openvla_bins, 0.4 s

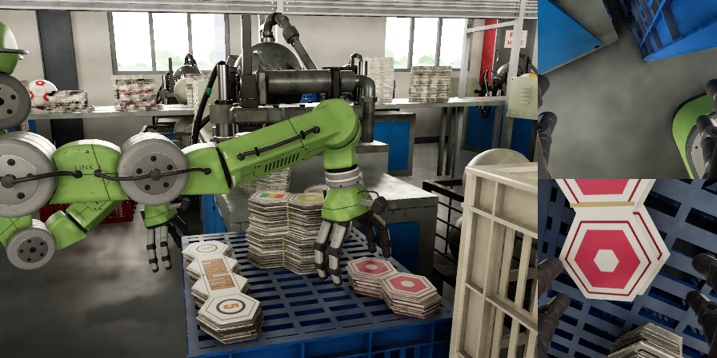R 159 151 768, 19 95 23, -81 28 -51, 109, tips 19 -62 147, 18 63 147, -18 63 147, -18 -63 147. L -251 197 1110, 28 94 19, -21 25 -94, 126, tips 18 74 147, 18 -74 147, -18 -74 147, -18 74 147. Camera 969, -1 -97 -23

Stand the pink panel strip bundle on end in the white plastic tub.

142 136 132 128 129 128 223 128 127 128 128 128 128 128 128 128 128 128 128 128 128 128 128 128 128 255 128 128 128 128 128 128 128 128 128 128 128 128
